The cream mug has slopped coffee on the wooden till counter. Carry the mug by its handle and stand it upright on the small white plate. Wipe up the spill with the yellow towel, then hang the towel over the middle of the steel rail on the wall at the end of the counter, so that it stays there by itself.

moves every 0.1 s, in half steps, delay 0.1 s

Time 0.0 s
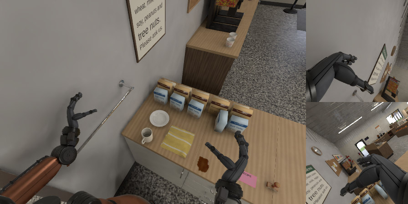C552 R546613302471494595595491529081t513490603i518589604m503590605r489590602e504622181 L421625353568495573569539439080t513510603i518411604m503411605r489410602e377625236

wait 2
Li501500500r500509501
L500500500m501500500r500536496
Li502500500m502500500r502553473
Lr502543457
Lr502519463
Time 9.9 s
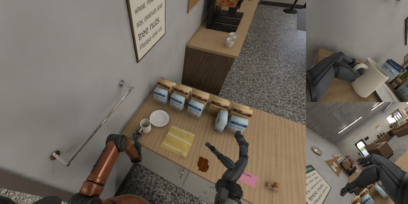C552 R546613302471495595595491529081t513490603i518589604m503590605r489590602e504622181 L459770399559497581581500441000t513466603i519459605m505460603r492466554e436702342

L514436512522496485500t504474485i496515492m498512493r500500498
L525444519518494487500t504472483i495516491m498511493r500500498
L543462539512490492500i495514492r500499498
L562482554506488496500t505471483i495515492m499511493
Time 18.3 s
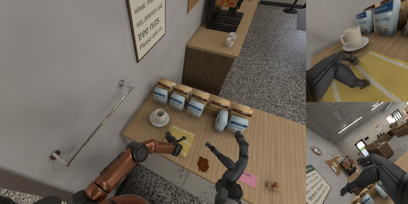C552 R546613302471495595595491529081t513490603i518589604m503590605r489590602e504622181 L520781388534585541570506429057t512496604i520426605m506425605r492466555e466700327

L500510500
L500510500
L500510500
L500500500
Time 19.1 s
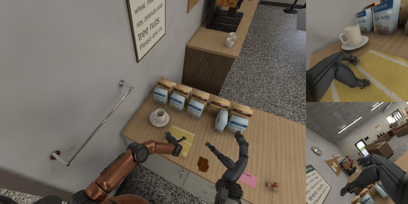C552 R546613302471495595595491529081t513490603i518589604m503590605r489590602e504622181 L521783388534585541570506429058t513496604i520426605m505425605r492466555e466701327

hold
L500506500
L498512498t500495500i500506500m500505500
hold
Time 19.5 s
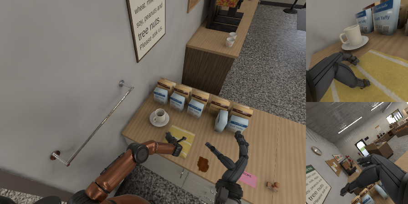C552 R546613302471494595595491529081t513490603i518589604m503590605r489590602e504622181 L520783388534585541571507429057t513496604i520426605m505425605r492466555e467701326

Lt499495500i500506500
L500510500t499495500i500505500m499505500
Lt498495500i500505500m499505500
Lt498495500i500505500m499505500
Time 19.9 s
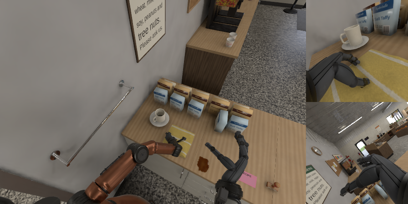C552 R545613302471494595595491529081t513490603i518589604m503590605r489590602e504622181 L520783388534585542571507429048t514492604i520434605m506428605r492466555e467702326

Lt498495500i500505500m499505500
Li500505500m499505500
Lt498496500i500504500m499505500
Lt498501500i500504500m499500500
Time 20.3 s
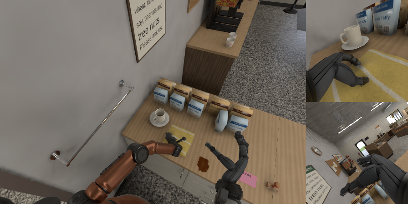C552 R546613302471494595595491529081t513490603i518589604m503590605r489590602e504622181 L520783388533585542570507429040t514488605i520440605m506430605r492466555e467702326

Li500504500
Li500504500
Li500504500
Li500504500
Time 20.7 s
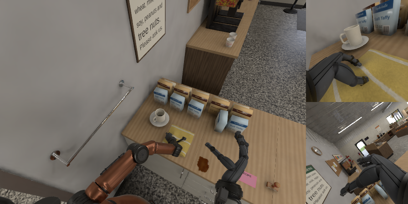C552 R546613302471494595595491529081t513490603i518589604m503590605r489590602e504622181 L520783388534585542570507429038t514488605i520445605m506430605r492466555e467702326

Li500504500
Li500505500
Li500505500
Li500505500
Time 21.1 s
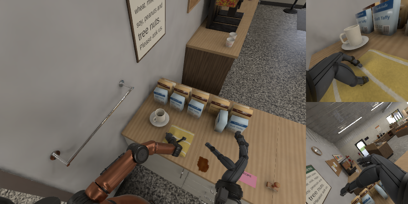C552 R546613302471494595595491529081t513490603i518589604m503590605r489590602e504622181 L520783388534585542570507429036t514488605i520450605m506430605r492466555e467702326

Li500506500
Li500507500
Li499508499
Li499507498
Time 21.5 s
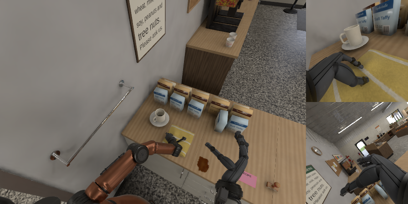C552 R546613302471494595595491529081t513490603i518589604m503590605r489590602e504622181 L520783388534585542571507429033t514489605i521456606m506430604r492466555e467702326

Lt499491499m499504500
Lt500476495i497509496m499511499r500500498
Lt502464488i495513493m499518496
Lt503467486i495515492m499519495r500500497
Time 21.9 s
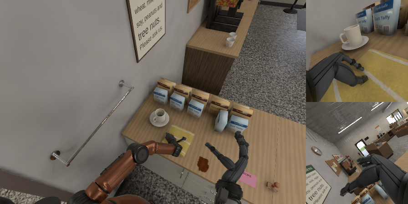C552 R545613302471494595595491529081t513490603i518589604m503590605r489590602e504622181 L520783388533585542571507429008t515472602i518466602m506436604r492466554e467702326

Lt502475488i495513492m499517495
Lt503479490m499511498r500500498
Lt505483492i495512492m499508499r500500498
Lt506485493i496509494m499506499r500500498
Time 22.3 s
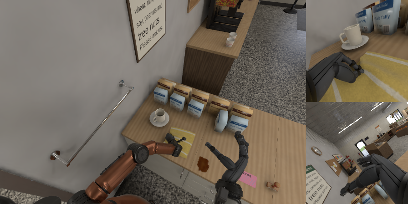C552 R546613302471495595595491529081t513490603i518589604m503590605r489590602e504622181 L520784388533585541570507429000t510459597i517469601m505451600r492466552e467702326

Lt506484492m499507498r500500498
Lr500499498
Lt506484491m500508498r500499498
Lt506485492
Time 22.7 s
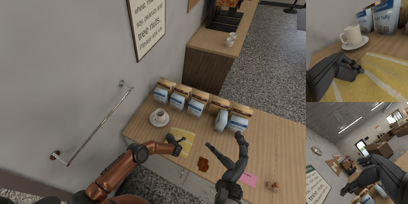C552 R546613302471494595595491529081t513490603i518589604m503590605r489590602e504622181 L520783388533585541570507429000t510457598i517468601m504451601r492465549e467702326

Lt505490496i498504498m500504500
L502506498t503513506i504486505m500488504r500501503
L502504498t501537507i504460505m500477505r500501506
L500502500t501539505i503457502m500472504r500501507
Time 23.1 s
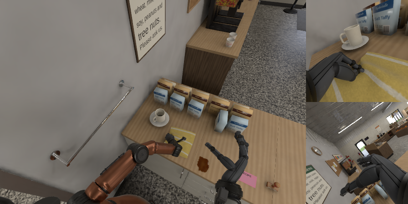C552 R546613302471494595595491529081t513490603i518589604m503590605r489590602e504622181 L520783388533585541570507429000t511462601i520461604m505448602r492466550e467701326

L498500500t501533501i498462498m500470501
L498498500t500522498i496476494m500477498
L500492500t500517498i498492498m500483498
L502482500500500502500t500510498i500500501m500497500
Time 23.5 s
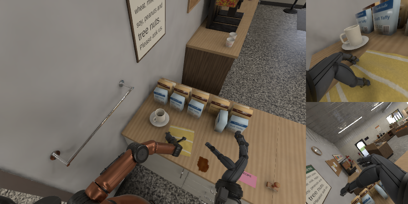C552 R546613302471495595595491529081t513490603i518589604m503590605r489590602e504622181 L520783388533585541570506429074t513502605i519417604m505414604r492466556e466700327

L506480498498498504500t500499500i501503501m500506501
L512484494494496506500m500508501
L518492489492494508500t500495501m500506501
L522498485490492510500
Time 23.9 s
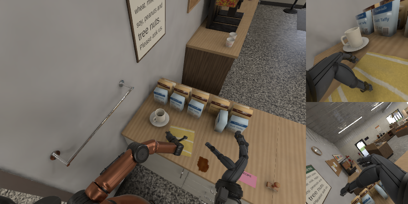C552 R546613302471495595595491529081t513490603i518589604m503590605r489590602e504622181 L522779387530587539572507431073t513504604i520419605m505417605r492466556e469700325

L524498483488492512500
L522498485488492512500
L520500487490492510500
L514500490494494506500e536568425
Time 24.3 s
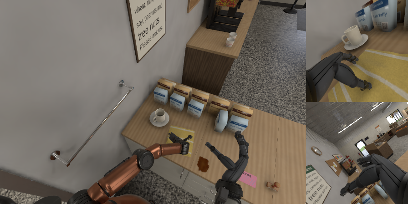C552 R546613302471495595595491529081t513490603i518589604m503590605r489590602e504622181 L527779384520592533575507434070t513502604i520419605m505419606r492466556e477711314

L502500492498498504500e522550447
L496498498e509522476
L498496500500500500500e504506494
Le502500502
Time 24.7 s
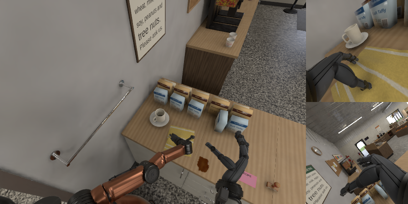C552 R546613302471495595595491529081t513490603i518589604m503590605r489590602e504622181 L528779382517594531576508435070t513502604i520419605m505419606r492466556e480717306

hold
hold
L500500502
L504500506502504498500e489472534
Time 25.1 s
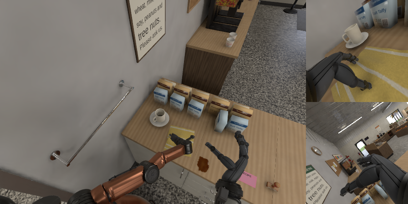C552 R546613302471495595595491529081t513490603i518589604m503590605r489590602e504622181 L528779382517594531576507436070t513502604i520419605m505419606r492466556e479717307

L502502508502510498500e478448557
L498502510502514496500
L494504510502516496500
L496508508500512498500
